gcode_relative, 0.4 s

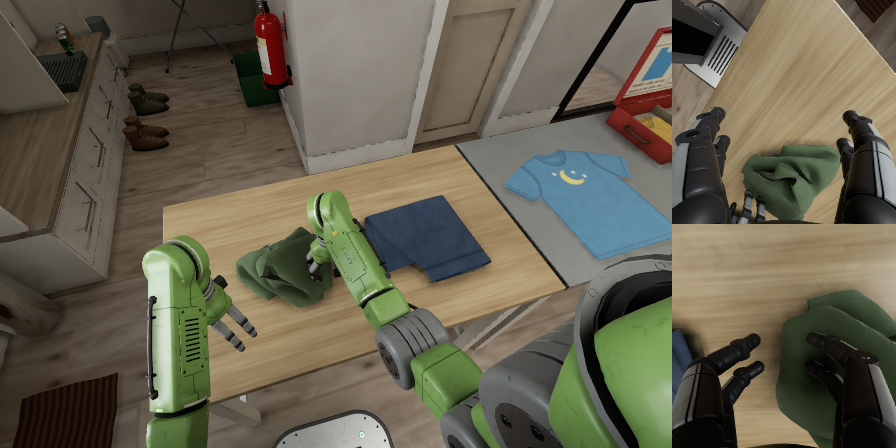R 508 -107 876, -1 0 -100, 0 100 0, 50, tips 18 -33 146, 18 33 147, -18 33 147, -18 -33 147. L 406 165 951, 0 0 -100, 77 64 0, 126, tips 18 74 147, 18 -74 147, -18 -74 147, -18 74 147. Base. Camera 104 -18 1650, 57 -15 -81, -25 -97 0

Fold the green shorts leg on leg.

T1 G91 G1 X2.1 Y-0.6 Z-22.9 A0.2 B-0.4 C0.0 S50.4
